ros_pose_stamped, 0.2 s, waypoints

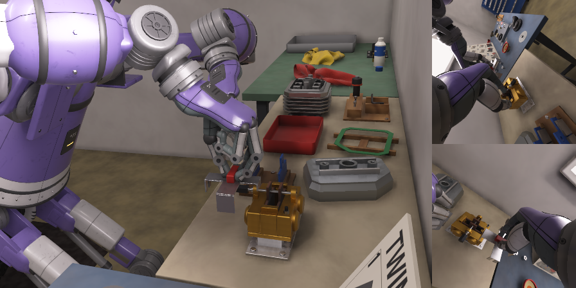R 510 -261 159, 1 0 -100, 100 -6 1, 7, tips 15 36 124, 24 57 125, 6 58 125, -10 43 56. L 491 -106 148, 49 -2 -87, 5 100 0, 11, tips 15 -28 125, 15 -65 125, 6 -43 74, -10 -40 66. Base. Camera 664 -815 431, -28 88 -37, 96 28 -7
right_pose: {position: {x: 0.5099, y: -0.2609, z: 0.1591}, orientation: {x: 0.726, y: 0.687, z: 0.004, w: 0.001}}
right_gripper: {position: 0.0069}
right_thumb: {thumb_x: 0.0149, thumb_y: 0.0360, thumb_z: 0.1240}
right_index: {index_x: 0.0237, index_y: 0.0574, index_z: 0.1250}
right_middle: {middle_x: 0.0060, middle_y: 0.0583, middle_z: 0.1252}
right_ring: {ring_x: -0.0099, ring_y: 0.0431, ring_z: 0.0557}
left_pose: {position: {x: 0.4910, y: -0.1065, z: 0.1484}, orientation: {x: 0.023, y: 0.966, z: -0.005, w: 0.256}}
left_gripper: {position: 0.0112}
left_thumb: {thumb_x: 0.0153, thumb_y: -0.0280, thumb_z: 0.1247}
left_index: {index_x: 0.0154, index_y: -0.0649, index_z: 0.1254}
left_middle: {middle_x: 0.0062, middle_y: -0.0435, middle_z: 0.0744}
left_ring: {ring_x: -0.0099, ring_y: -0.0402, ring_z: 0.0659}
base: {forward: 0.0000, left: 0.0000, turn_left: 0.000}

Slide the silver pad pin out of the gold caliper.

right_pose: {position: {x: 0.4844, y: -0.3046, z: 0.1551}, orientation: {x: 0.725, y: 0.689, z: 0.001, w: 0.002}}
right_gripper: {position: 0.0000}
right_thumb: {thumb_x: 0.0154, thumb_y: 0.0505, thumb_z: 0.1190}
right_index: {index_x: 0.0224, index_y: 0.0509, index_z: 0.1227}
right_middle: {middle_x: 0.0057, middle_y: 0.0507, middle_z: 0.1217}
right_ring: {ring_x: -0.0099, ring_y: 0.0423, ring_z: 0.0564}
left_pose: {position: {x: 0.4951, y: -0.1521, z: 0.1326}, orientation: {x: 0.018, y: 0.965, z: -0.005, w: 0.260}}
left_gripper: {position: 0.0115}
left_thumb: {thumb_x: 0.0153, thumb_y: -0.0278, thumb_z: 0.1247}
left_index: {index_x: 0.0146, index_y: -0.0653, index_z: 0.1254}
left_middle: {middle_x: 0.0062, middle_y: -0.0434, middle_z: 0.0744}
left_ring: {ring_x: -0.0099, ring_y: -0.0402, ring_z: 0.0660}
base: {forward: -0.0001, left: 0.0001, turn_left: 0.000}
